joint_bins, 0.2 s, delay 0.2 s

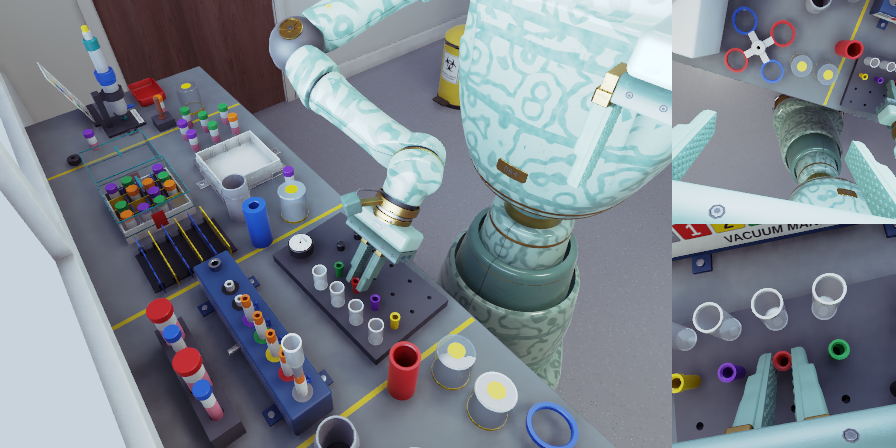R joints 81 20 -106 110 63 -97 132, 470 -43 45, 55 0 -84, 0 -100 0, 14. L joints 142 47 -110 99 164 -124 92, 445 258 410, 0 0 -100, 0 -100 0, 110. Torso joints 321. Base. Camera 768 296 657, -41 -55 -73, -77 64 -4

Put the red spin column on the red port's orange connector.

133 129 132 134 137 122 130 22 128 128 128 128 128 128 128 255 128 128 128 128
